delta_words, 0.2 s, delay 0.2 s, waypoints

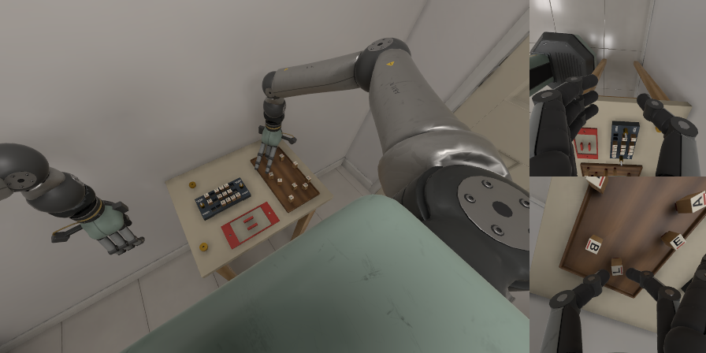R 30 640 548, -1 100 -5, -40 -5 -91, 21, tips 0 -20 145, 23 102 130, 0 19 147, -23 103 129. L -387 552 179, 0 100 0, -52 0 86, 52, tips 0 35 145, 23 -34 147, 0 -34 147, -23 -34 147. Base. Head -31 56. Camera 1500, 0 83 56, 100 0 0

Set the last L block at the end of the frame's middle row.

R left 1 down 16 near 1 close 1t500501499i500500500m500500499r500500500 L left 1 close 1t500499500i500500500m500500500r500500500 B500500500 E503500
